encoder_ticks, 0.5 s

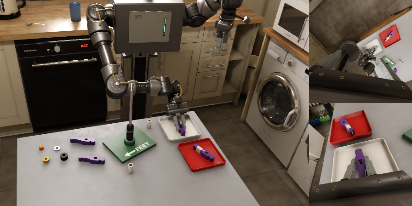R joints 50 -5 -90 90 -43 -90 -51, 488 109 23, 76 8 -64, 11 -99 0, 26. L joints 153 37 -124 122 -72 45 -141, 401 279 428, 0 0 -100, 78 -63 0, 110. Torso joints 718. Camera 1638 -355 1050, -78 22 -58, 22 97 7
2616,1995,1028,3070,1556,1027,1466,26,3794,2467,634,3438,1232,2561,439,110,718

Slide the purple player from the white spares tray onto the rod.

2636,2029,1172,3144,1465,1097,1341,0,3793,2467,634,3438,1232,2561,439,110,718
